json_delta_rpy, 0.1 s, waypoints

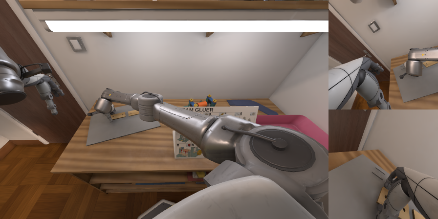R 815 17 15, 1 0 -100, 98 -20 1, 34, tips 14 16 124, 16 86 126, 7 47 80, -11 44 71. L 633 152 362, 0 0 -100, -100 0 0, 104, tips 9 10 133, 25 -112 135, 6 -113 135, -11 -113 131. Base. Head -30 44. Camera 124 -40 654, 62 -36 -70, -50 -86 0

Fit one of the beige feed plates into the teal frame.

{"right": {"position": {"x": -0.4, "y": 0.0, "z": -7.2}, "rotation": {"roll": -0.5, "pitch": 0.4, "yaw": -0.6}, "thumb": {"thumb_x": -0.2, "thumb_y": 0.0, "thumb_z": 0.7}, "index": {"index_x": 0.2, "index_y": -0.1, "index_z": 0.7}, "middle": {"middle_x": -0.1, "middle_y": 0.1, "middle_z": -0.4}, "ring": {"ring_x": 0.0, "ring_y": 0.6, "ring_z": 0.2}}, "left": {"position": {"x": 2.1, "y": 0.4, "z": -1.2}, "rotation": {"roll": 0.0, "pitch": 0.1, "yaw": 0.0}}, "base": {"forward": 0.2, "left": 0.0, "turn_left": 0.0}, "head": {"pan": -0.5, "tilt": -0.1}}
